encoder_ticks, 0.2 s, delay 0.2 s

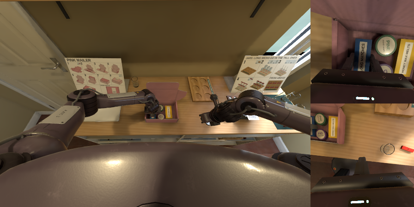R joints 45 84 -71 133 -60 -27 118, 345 -284 185, 24 5 -97, 20 -98 0, 0. L joints 58 15 -99 76 -56 -37 144, 459 18 21, 24 1 -97, 1 -100 -1, 44. Torso joints 929. Base. Head 0 60. Camera 122 -2 763, 49 0 -87, 0 -100 0
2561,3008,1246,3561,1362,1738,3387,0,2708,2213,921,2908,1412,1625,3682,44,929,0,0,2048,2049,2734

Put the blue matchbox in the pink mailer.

2561,3008,1246,3560,1361,1739,3387,0,2707,2215,920,2910,1415,1625,3681,59,929,0,0,2048,2050,2733
